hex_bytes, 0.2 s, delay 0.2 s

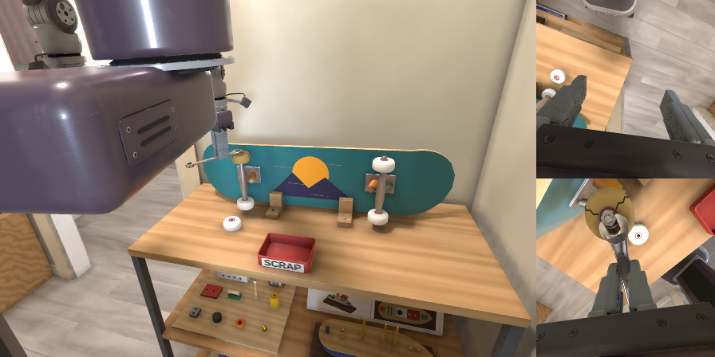R -149 266 779, 0 100 -1, 59 0 -81, 14. L -399 145 618, 0 100 0, -99 0 13, 94. Base. Camera 495, -3 41 91, 100 6 0

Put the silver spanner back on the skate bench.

86996C8348027E8897FFF8058047FF800800800000800800800
